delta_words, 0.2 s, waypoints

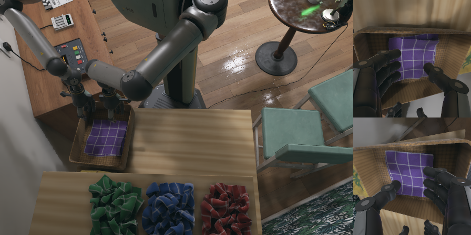R -472 1099 474, -4 95 -31, 11 31 94, 40, tips 0 -30 145, 23 28 146, 0 28 146, -23 28 146. L -326 1099 459, -3 95 -31, -12 -32 -94, 40, tips 0 30 145, 23 -28 146, 0 -28 147, -23 -28 147. Base. Camera 2008, -2 93 38, 100 3 0

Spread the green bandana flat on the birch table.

R right 0 open 1t500500500i500500500m500500500r500500500 L right 0 close 1t500500500i500500500m500500500r500500500 B500500501
